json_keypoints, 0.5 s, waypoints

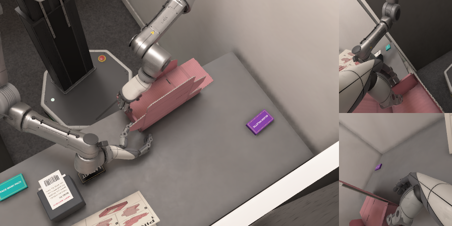R 604 -144 910, -32 92 -22, 88 20 -42, 64, tips 12 11 134, 25 91 135, 6 91 135, -11 92 131. L 507 -89 950, 3 -1 -100, 17 99 0, 32, tips 15 -26 134, 25 -75 135, 7 -75 135, -11 -75 131. Base. Camera 951 -451 2170, -23 32 -92, 74 68 5
{"right": {"points": [641.6, -255.1, 936.9, 566.5, -152.9, 927.7, 641.0, -136.1, 892.2], "thumb": [12.1, 10.8, 134.0], "index": [25.1, 91.0, 135.2], "middle": [6.1, 91.4, 135.0], "ring": [-10.9, 91.8, 131.0]}, "left": {"points": [503.1, -87.6, 1069.6, 511.5, -63.3, 949.5, 502.5, -114.6, 949.8], "thumb": [14.6, -26.4, 134.3], "index": [24.6, -74.8, 135.2], "middle": [6.5, -74.5, 135.2], "ring": [-11.4, -75.2, 131.0]}, "base": [0.0, 0.0, 0.000]}

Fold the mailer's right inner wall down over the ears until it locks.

{"right": {"points": [642.0, -249.2, 937.5, 567.0, -147.0, 928.1, 641.5, -130.2, 892.7], "thumb": [12.3, 10.4, 134.0], "index": [25.1, 91.4, 135.9], "middle": [6.0, 91.5, 135.0], "ring": [-10.9, 92.2, 131.0]}, "left": {"points": [502.2, -86.9, 1047.4, 510.6, -62.2, 927.4, 501.6, -113.9, 927.6], "thumb": [14.1, -26.2, 134.5], "index": [24.5, -74.1, 135.9], "middle": [6.5, -74.0, 135.3], "ring": [-11.4, -74.7, 131.0]}, "base": [-0.1, 0.0, 0.000]}
